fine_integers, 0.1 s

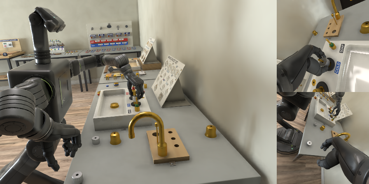R 177 -423 178, 1 1 -100, 39 92 1, 42, tips 15 18 124, 24 76 125, 6 76 125, -10 40 66, -22 39 60. L 421 155 123, 0 0 -100, -70 71 0, 27, tips 15 -26 124, 24 -68 125, 6 -68 125, -10 -43 56, -22 -42 51. Base. Camera 361 -895 519, 7 94 -33, 99 -10 -6
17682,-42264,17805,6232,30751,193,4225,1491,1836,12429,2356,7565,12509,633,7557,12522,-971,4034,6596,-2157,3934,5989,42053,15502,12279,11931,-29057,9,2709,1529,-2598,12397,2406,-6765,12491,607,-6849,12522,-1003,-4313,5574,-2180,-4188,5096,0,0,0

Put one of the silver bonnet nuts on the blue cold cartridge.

17676,-42278,17800,6231,30746,176,4207,1504,1855,12429,2347,7487,12525,630,7563,12519,-972,4036,6603,-2130,3937,5959,42040,15516,11756,11931,-29052,18,1262,1815,-5264,11424,2201,-5481,12095,578,-5366,11939,-1036,-4258,5589,-2113,-4100,5125,9,0,-1
